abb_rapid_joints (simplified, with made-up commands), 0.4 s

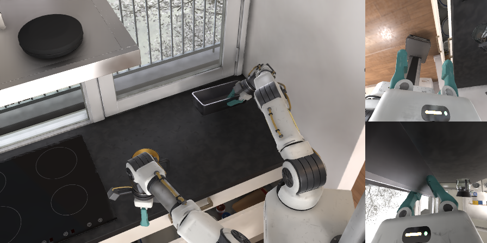R joints 65 72 -31 57 -103 -77 39, 281 -692 103, 66 11 -74, -40 89 -23, 3. L joints 10 48 62 72 138 -83 -132, 503 -36 286, 0 0 -100, 0 -100 0, 72. Torso joints 674. Camera 318 616 1355, 8 -68 -73, -99 -11 -1
T_ROB_R: MoveAbsJ [64.7,71.8,-31.4,57.0,-102.7,-76.9,38.9], v10, fine, tool0;
T_ROB_R: g_MoveTo 2.6;
T_ROB_L: MoveAbsJ [9.9,48.4,62.4,71.9,138.1,-83.0,-131.9], v10, fine, tool0;
T_ROB_L: g_MoveTo 72.0;
Set_torso [674.3];

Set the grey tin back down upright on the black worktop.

T_ROB_R: MoveAbsJ [67.8,78.7,-29.3,55.4,-99.3,-72.2,37.7], v200, fine, tool0;
T_ROB_R: g_MoveTo 0.0;
